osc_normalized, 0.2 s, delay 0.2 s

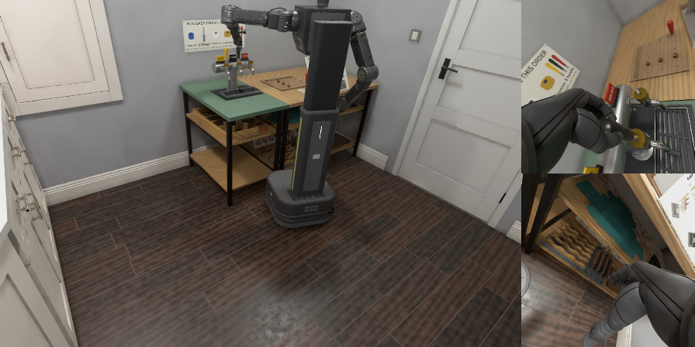R 163 -299 660, -7 -18 -98, 99 13 -10, 81, tips 13 -10 103, 18 89 104, 3 90 105, -11 90 102, -24 88 86. L 569 351 1079, -1 1 -100, -88 47 1, 19, tips 17 -23 104, 21 -53 105, 4 -56 105, -8 -34 49, -17 -34 44. Base. Camera -1662 829 1515, 80 -25 -55, -27 -96 5

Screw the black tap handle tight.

[0.000, 0.000, 0.000, 0.000, 0.000, 0.000, -1.00, 0.000, 0.000, 0.000, 0.000, 0.000, 0.000, 0.000, 0.000, 0.000, 0.000, 0.000, 0.000, 0.000, 0.000, 0.000, 0.001, -0.001, 0.003, -0.002, -0.002, -0.004, 1.00, -0.008, 0.007, 0.000, 0.000, 0.000, 0.000, 0.002, 0.008, -0.004, 0.000, 0.000, 0.000, 0.000, 0.000, 0.000, 0.000, 0.000, 0.000]
